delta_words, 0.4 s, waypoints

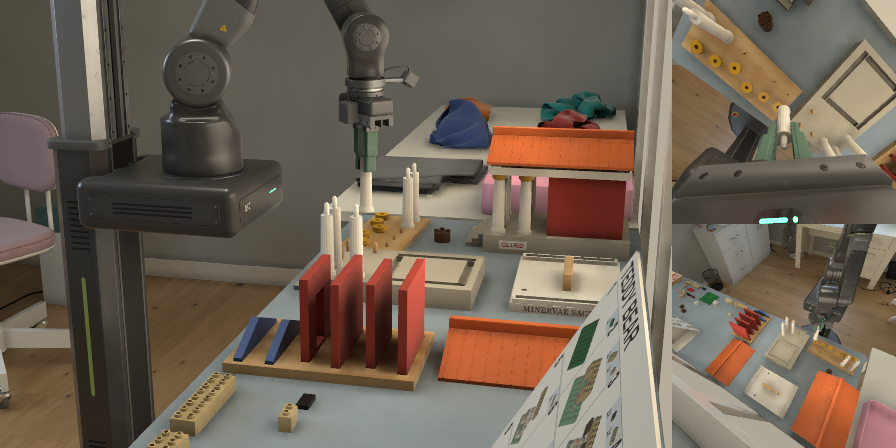R 49 344 1647, 0 100 1, 48 1 -88, 18. Base. Camera 521, 0 27 96, 100 1 0

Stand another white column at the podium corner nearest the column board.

R left 31 down 7 near 55 tipaway 0 close 18 B500500500
